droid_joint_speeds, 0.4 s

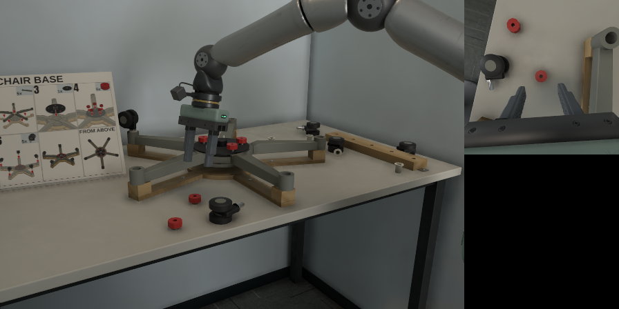R joints -17 55 -7 61 21 63 95, 697 203 104, 0 23 -97, 100 -4 -1, 52. Torso joints 460. Camera 75 974 427, 54 -79 -30, -82 -57 1

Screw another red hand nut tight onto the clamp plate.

[-0.01, 0.00, 0.02, 0.01, -0.01, -0.02, -0.07, 0.53, 0.000]
